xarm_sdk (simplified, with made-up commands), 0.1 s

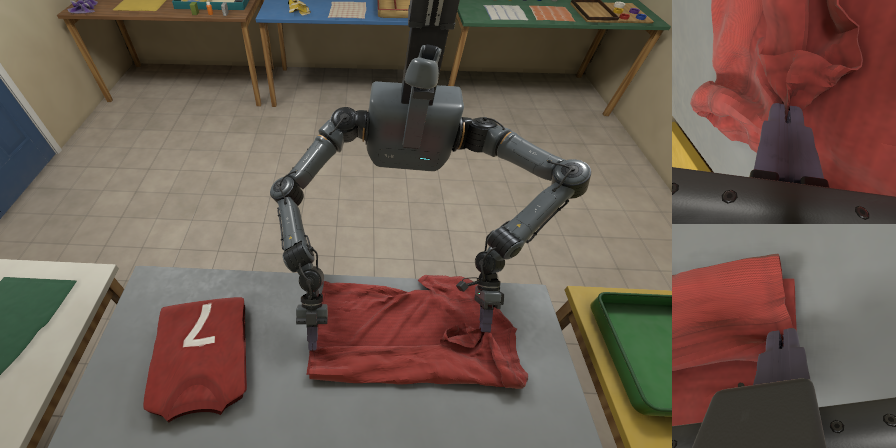R 768 -260 812, 71 10 -69, 14 -99 0, 2. L 648 273 828, 72 5 -70, -69 -5 -72, 3. Base. Camera 1213 -123 1937, -64 -9 -76, -13 99 0
right.set_servo_cartesian([767.6, -260.4, 811.5, 179.9, -46.0, 8.1])
right.set_gripper_position(18)
left.set_servo_cartesian([647.6, 272.5, 827.6, -134.0, 0.1, -86.1])
left.set_gripper_position(24)
base.move(0.0, 0.0, 0.0)

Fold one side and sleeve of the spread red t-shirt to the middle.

right.set_servo_cartesian([775.1, -260.4, 823.3, 179.8, -47.1, 8.2])
right.set_gripper_position(15)
left.set_servo_cartesian([658.7, 273.3, 845.6, -133.6, -0.1, -86.1])
left.set_gripper_position(12)
